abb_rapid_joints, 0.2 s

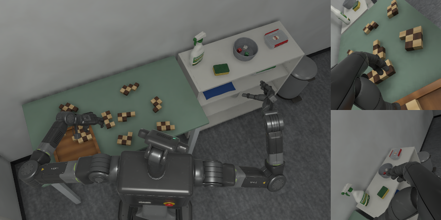R joints 7 62 44 126 -111 84 -87, 400 -421 471, 67 60 -44, 63 -77 -9, 96, tips 15 -12 123, 21 106 124, 4 106 125, -13 107 122, -28 104 102. L joints -15 70 2 109 96 -58 -54, 331 358 91, 1 0 -100, -47 88 -1, 66, tips 15 -6 125, 24 -87 125, 6 -88 125, -10 -40 66, -21 -39 60. Torso joints 356. Base. Camera -327 -10 1661, 45 -1 -89, 4 -100 3
T_ROB_R: MoveAbsJ [7.2,62.4,43.9,125.9,-111.4,83.7,-87.4], vmax, fine, tool0;
T_ROB_R: g_MoveTo 96.0;
T_ROB_R: Set_thumb [15.0,-12.1,123.0];
T_ROB_R: Set_index [21.1,105.8,124.2];
T_ROB_R: Set_middle [4.0,106.4,125.3];
T_ROB_R: Set_ring [-12.5,106.8,121.6];
T_ROB_R: Set_little [-28.1,104.4,102.2];
T_ROB_L: MoveAbsJ [-14.5,70.1,1.7,109.4,96.5,-58.4,-54.4], vmax, fine, tool0;
T_ROB_L: g_MoveTo 66.4;
T_ROB_L: Set_thumb [15.2,-6.1,124.5];
T_ROB_L: Set_index [24.0,-87.3,125.3];
T_ROB_L: Set_middle [6.3,-87.7,125.4];
T_ROB_L: Set_ring [-10.1,-40.1,65.7];
T_ROB_L: Set_little [-21.5,-39.1,59.7];
Set_torso [356.4];
Set_base [0.0,0.0,0.0];

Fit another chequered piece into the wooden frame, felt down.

T_ROB_R: MoveAbsJ [7.2,62.3,43.9,125.9,-111.4,83.7,-87.5], vmax, fine, tool0;
T_ROB_R: Set_thumb [14.9,-12.0,123.1];
T_ROB_R: Set_index [21.1,105.6,124.3];
T_ROB_R: Set_middle [3.9,106.3,125.3];
T_ROB_R: Set_ring [-12.6,106.7,121.6];
T_ROB_R: Set_little [-28.2,104.3,102.2];
T_ROB_L: MoveAbsJ [2.0,63.3,-11.2,110.7,85.8,-61.3,-42.3], vmax, fine, tool0;
T_ROB_L: g_MoveTo 69.3;
T_ROB_L: Set_thumb [14.4,-4.8,124.5];
T_ROB_L: Set_index [24.0,-89.2,125.3];
T_ROB_L: Set_middle [6.1,-89.5,125.4];
T_ROB_L: Set_ring [-9.5,-40.6,65.6];
T_ROB_L: Set_little [-21.2,-39.1,59.8];
